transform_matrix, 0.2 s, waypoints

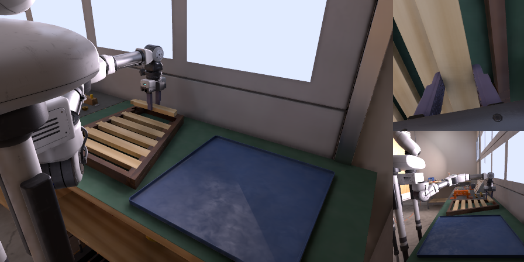R 841 219 81, -6 0 -100, 100 -5 -6, 39. Base. Camera -41 -530 525, 77 46 -44, 52 -85 2
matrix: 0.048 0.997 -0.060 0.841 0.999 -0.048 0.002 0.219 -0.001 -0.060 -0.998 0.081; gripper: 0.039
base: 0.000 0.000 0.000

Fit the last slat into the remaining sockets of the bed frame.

matrix: 0.048 0.994 -0.094 0.846 0.999 -0.048 0.009 0.229 0.005 -0.094 -0.996 0.059; gripper: 0.028
